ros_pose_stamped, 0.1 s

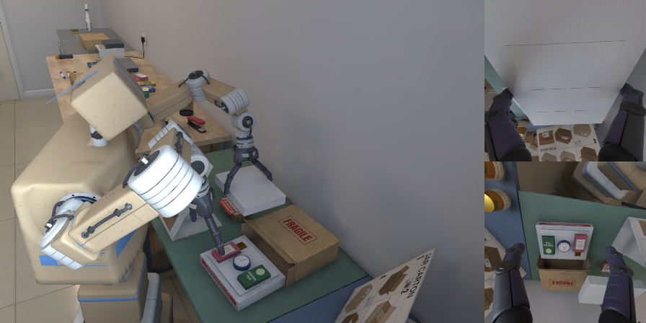R 302 -123 1042, 15 9 -98, -49 87 0, 126, tips 0 -74 146, 0 74 147. L 448 182 984, 12 -22 -97, 91 42 1, 126, tips 0 90 136, 0 -87 137. Base. Camera 302 -856 1684, 10 86 -50, 100 -8 5
right_pose: {position: {x: 0.3020, y: -0.1230, z: 1.0416}, orientation: {x: -0.254, y: 0.963, z: 0.022, w: 0.086}}
right_gripper: {position: 0.1261}
right_thumb: {thumb_x: 0.0000, thumb_y: -0.0744, thumb_z: 0.1458}
right_index: {index_x: 0.0000, index_y: 0.0742, index_z: 0.1466}
left_pose: {position: {x: 0.4482, y: 0.1824, z: 0.9841}, orientation: {x: 0.537, y: 0.834, z: -0.063, w: 0.111}}
left_gripper: {position: 0.1261}
left_thumb: {thumb_x: 0.0000, thumb_y: 0.0899, thumb_z: 0.1357}
left_index: {index_x: 0.0000, index_y: -0.0873, index_z: 0.1373}
base: {forward: 0.0000, left: 0.0000, turn_left: 0.000}

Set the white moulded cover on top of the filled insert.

right_pose: {position: {x: 0.3021, y: -0.1230, z: 1.0416}, orientation: {x: -0.254, y: 0.963, z: 0.023, w: 0.086}}
right_thumb: {thumb_x: 0.0000, thumb_y: -0.0744, thumb_z: 0.1456}
right_index: {index_x: 0.0000, index_y: 0.0741, index_z: 0.1464}
left_pose: {position: {x: 0.4351, y: 0.1275, z: 0.9847}, orientation: {x: 0.529, y: 0.838, z: -0.065, w: 0.114}}
left_thumb: {thumb_x: 0.0000, thumb_y: 0.0877, thumb_z: 0.1375}
left_index: {index_x: 0.0000, index_y: -0.0822, index_z: 0.1400}
base: {forward: 0.0000, left: 0.0001, turn_left: 0.000}
